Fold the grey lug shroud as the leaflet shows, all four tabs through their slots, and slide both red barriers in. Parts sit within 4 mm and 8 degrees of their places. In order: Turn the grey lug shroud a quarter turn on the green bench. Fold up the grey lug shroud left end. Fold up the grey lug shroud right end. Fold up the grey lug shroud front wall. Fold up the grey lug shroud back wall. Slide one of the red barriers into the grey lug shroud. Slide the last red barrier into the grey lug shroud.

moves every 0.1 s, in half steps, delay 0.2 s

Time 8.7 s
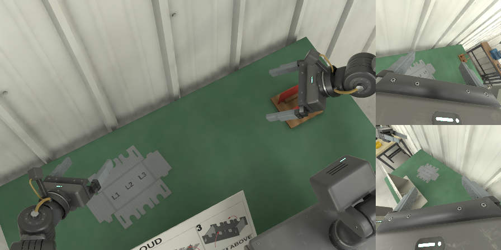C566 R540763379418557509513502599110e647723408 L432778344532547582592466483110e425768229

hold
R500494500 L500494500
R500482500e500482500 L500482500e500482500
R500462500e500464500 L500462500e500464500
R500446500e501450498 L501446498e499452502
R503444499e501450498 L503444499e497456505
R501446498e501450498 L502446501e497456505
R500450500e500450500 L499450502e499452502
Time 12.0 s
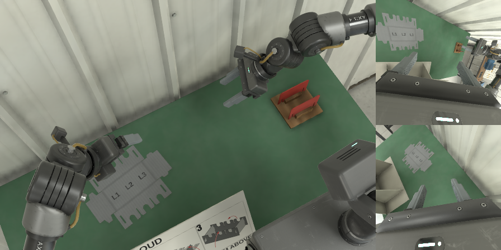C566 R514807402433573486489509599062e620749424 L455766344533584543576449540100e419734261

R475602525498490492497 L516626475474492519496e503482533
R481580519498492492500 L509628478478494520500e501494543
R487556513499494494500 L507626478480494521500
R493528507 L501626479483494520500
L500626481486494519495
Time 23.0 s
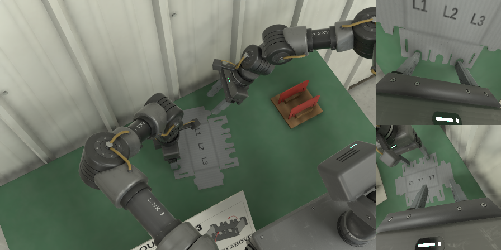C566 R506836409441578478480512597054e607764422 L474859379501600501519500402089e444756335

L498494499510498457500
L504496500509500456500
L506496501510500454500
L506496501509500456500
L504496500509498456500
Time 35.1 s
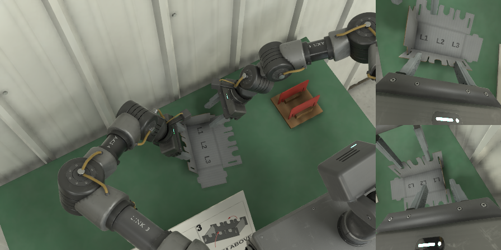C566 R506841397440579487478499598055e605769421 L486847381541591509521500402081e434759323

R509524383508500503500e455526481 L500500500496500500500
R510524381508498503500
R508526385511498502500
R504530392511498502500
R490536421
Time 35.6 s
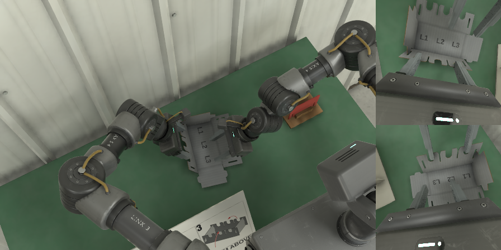C566 R508846370439579492478492597055e594776416 L486847382542590508522498402081e434758324

R482542453
R482540484
R490532494500500500500
R497518501
hold
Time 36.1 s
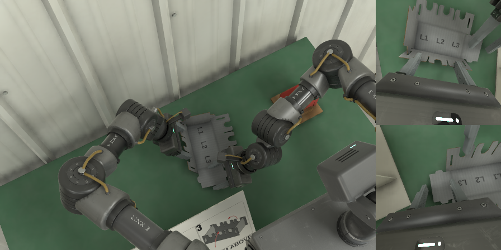C566 R505855356438578495477488597055e586785410 L486847381542590508521498402081e434758323

hold
R500500500
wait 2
R504500509
R506500518
R504500519
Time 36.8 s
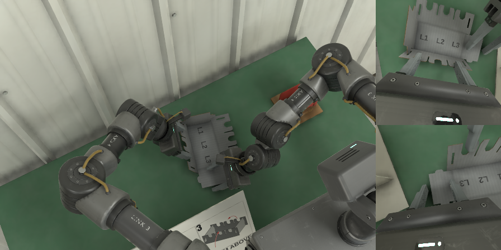C566 R505857356438578495477488597055e587785410 L486847381542590508522498402081e434758323

R501500513
R500496507
R499490506
R499486506
R499482506
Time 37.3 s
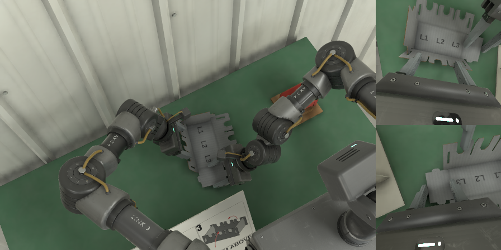C566 R506856359438578495477488597055e589784411 L486847382542590509522499403081e434758323

R497480508 L500502496
R496478510
R497478512 L500502496500502500500
R497478517
R496480518 L500502496
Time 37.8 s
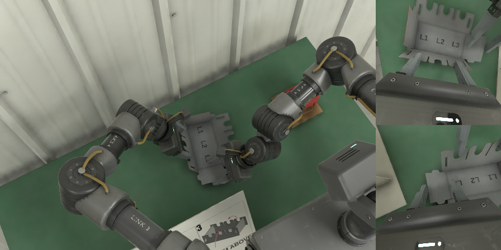C566 R505851360438578495477488597055e588781412 L486847382542590509522500402081e434759323

R494482520 L502502497
R495484523
R494484520 L502504497499502502500
R496486518
R496490514
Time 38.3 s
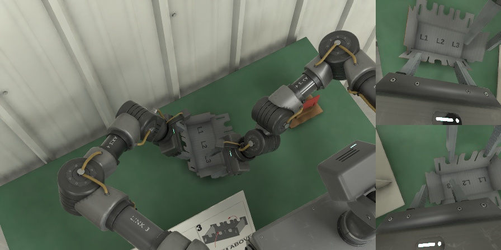C566 R505847364438578495477488597055e589777414 L486847381542590510522500402081e434759323

R499504509496500500500
R500518504492500497500e507510500
R500526500489500498500e512518500
R501528498488500497465e510518499
R501528498488500497500
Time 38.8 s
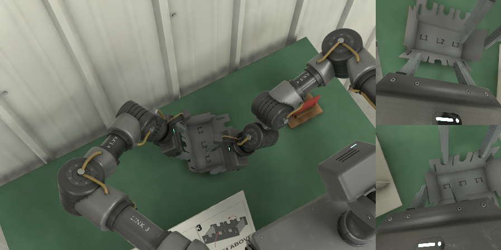C566 R504848367439579492477492597055e591777414 L486847381542590509522500402081e434759323

R500526500488500497500
R500518500
hold
hold
R500498500500500500480
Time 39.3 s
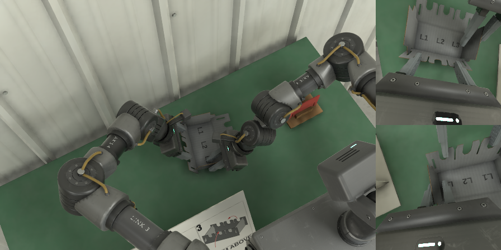C566 R504854366440579486477500597020e593781414 L486847381542590509522500402081e434759323

hold
hold
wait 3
L500504500500500500500
hold
hold
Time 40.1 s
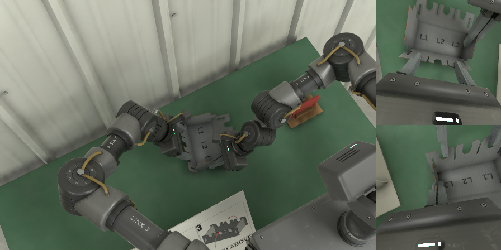C566 R504853366440579486477500597001e593781414 L486848381542590509521500402081e434759323

L506500501
L512498503
L520496506
L528494508
R497500501 L531496507
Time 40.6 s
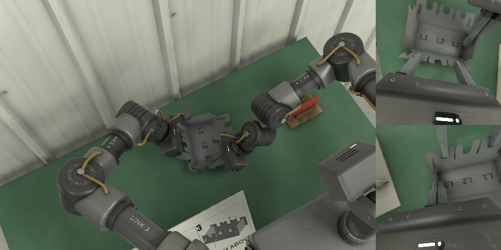C566 R504853366441579486477500597001e593781414 L487847381541591509521500402081e434758324

L529498506
L525500506
L521502504
L518502504
L517502503
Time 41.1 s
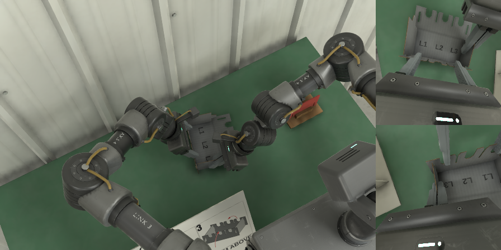C566 R504853366441579486478500597001e593781414 L492846382541591509522500402081e436758326

hold
L512502503
hold
hold
hold
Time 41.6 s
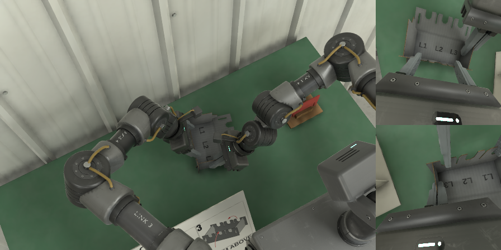C566 R505853366440579487478500598001e594781414 L493846383540591509521500402081e437758327

R497500498500500500500 L504500500501500498500
R498500499500500500517 L501500498500500500500
L498500499
R500500500
hold
R506498501501500498532
R531492507
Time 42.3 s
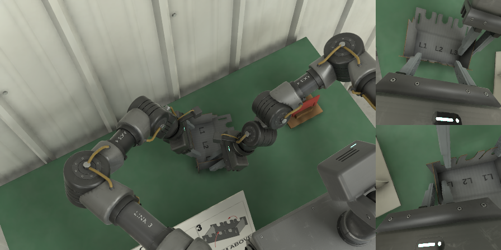C566 R505853366440579487478500598018e593781414 L493846383540591509521500402081e437758327

R560484514500500500540
R585478530498500503540
R588478548496500510529 L503498499
R564486575496502518500 L503496499
R536496593495502527500 L502492501
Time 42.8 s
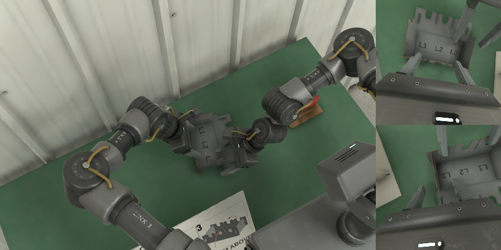C566 R516850370440579487478500598082e608779419 L493846383540591509521500402081e437758327

R513506588495502527500 L499490502
R506514570495500523500 L499490502
R500520538496500514500e536522492
R498528518e511518493
R496532502
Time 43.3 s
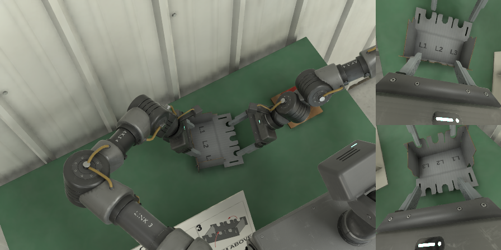C566 R523850387427567484479500598089e630785419 L493845383540591509521500402081e437757326

R496532500
R498522499
L501500498
hold
hold
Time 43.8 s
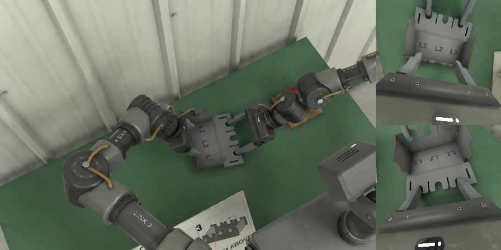C566 R522857389425564484479500598089e631789418 L493844383540591509521500402081e437757327

hold
R500500500500500500482
hold
hold
hold
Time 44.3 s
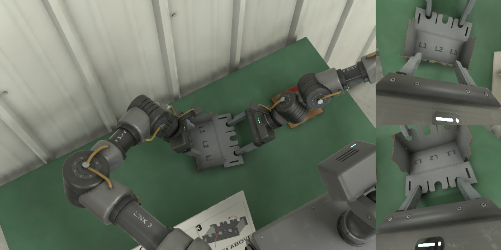C566 R522857389425565484479500598081e631789418 L493844383540591509521500402081e437757326

R500500500501500498500
R500498500504500490500 L500502500
R498494499504500482500 L500504500
R497490498506500471500 L498504499
R495488497507500466500 L498506499
R494486499507500467500
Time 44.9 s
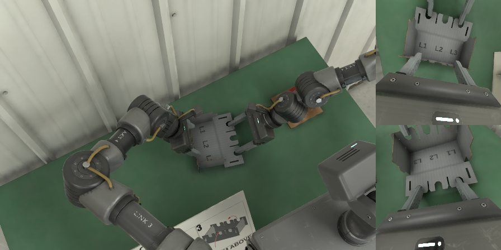C566 R522857389429569485479500598081e628786419 L493845383540591509521500402081e436757326

R494486499506500471500 L500506500
R489484498506498475500 L502506501
R486482496506500480500
R482480496504500486500 L503506499
R479478496504500490500
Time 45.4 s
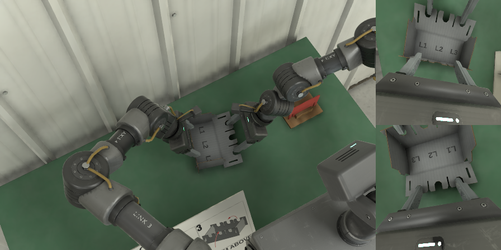C566 R521854389451587490480500598081e607772421 L492846383540591509521500402081e436758326

R475478494501498494500
R471478494
R469482493500500500500
R470486491500500500500
R469490493
